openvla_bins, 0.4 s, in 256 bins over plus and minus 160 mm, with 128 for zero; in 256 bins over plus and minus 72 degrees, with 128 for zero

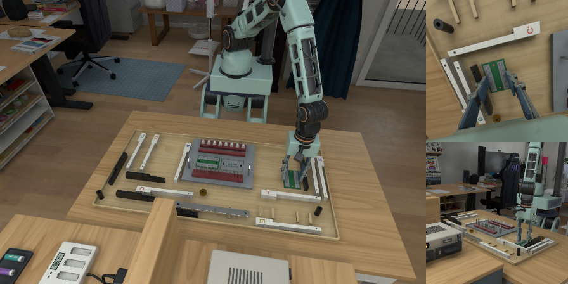R 290 119 976, 0 74 68, -99 -9 10, 48. Base. Camera 779, 0 -74 -68

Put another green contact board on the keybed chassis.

128 128 128 128 128 128 66 128 128 128
